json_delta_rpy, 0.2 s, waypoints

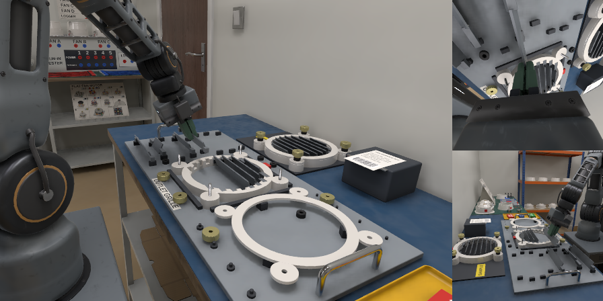R 409 225 895, 40 1 -92, 92 -1 40, 2. Base. Camera 132 -475 1129, 45 82 -35, 88 -47 3

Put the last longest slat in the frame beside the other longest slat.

{"arm": {"position": {"x": 12.5, "y": -60.0, "z": 0.2}, "rotation": {"roll": -0.3, "pitch": -0.1, "yaw": -0.1}, "grip": 0.00}, "base": {"forward": 0.2, "left": 0.0, "turn_left": 0.0}}
